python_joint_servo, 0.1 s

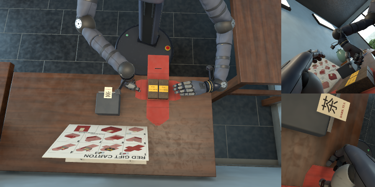R joints 56 -2 -70 68 52 -92 157, 521 117 34, 5 64 -77, -6 -77 -64, 21, tips 15 22 124, 15 72 126, 6 44 74, -10 40 66, -22 39 60. L joints -4 43 2 72 -34 77 73, 455 335 76, 43 -75 -50, -25 43 -87, 96, tips 15 25 116, 21 -118 117, 4 -118 118, -12 -119 114, -28 -116 94. Torso joints 719. Camera 777 234 1075, -23 -8 -97, -33 94 0
right.servo_j([0.978, -0.034, -1.222, 1.195, 0.907, -1.603, 2.747])
right.gripper.move(0.021)
right.move_thumb(0.015, 0.022, 0.124)
right.move_index(0.015, 0.072, 0.126)
right.move_middle(0.006, 0.044, 0.074)
right.move_ring(-0.010, 0.040, 0.066)
right.move_little(-0.022, 0.039, 0.060)
left.servo_j([-0.065, 0.748, 0.036, 1.263, -0.590, 1.339, 1.267])
left.gripper.move(0.096)
left.move_thumb(0.015, 0.025, 0.116)
left.move_index(0.021, -0.118, 0.117)
left.move_middle(0.004, -0.118, 0.118)
left.move_ring(-0.012, -0.119, 0.114)
left.move_little(-0.028, -0.116, 0.094)
torso.move(0.719)

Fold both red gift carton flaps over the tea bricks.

right.servo_j([0.977, -0.034, -1.222, 1.195, 0.907, -1.602, 2.746])
right.gripper.move(0.020)
right.move_index(0.015, 0.071, 0.125)
right.move_little(-0.020, 0.039, 0.059)
left.servo_j([-0.065, 0.750, 0.035, 1.264, -0.592, 1.336, 1.268])
left.move_middle(0.004, -0.119, 0.118)
left.move_ring(-0.012, -0.118, 0.114)
left.move_little(-0.029, -0.116, 0.094)
